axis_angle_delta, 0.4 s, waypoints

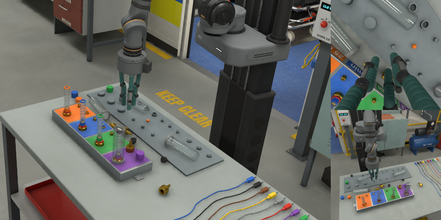R 495 67 87, 0 0 -100, -99 -15 0, 26. Base. Camera 1232 1496 990, -46 -74 -50, -87 48 9

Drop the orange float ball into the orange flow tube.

position: -7.0 2.7 -3.5; rotation: -0.12 0.97 0.19 0.4
base: 0.0 0.0 0.0
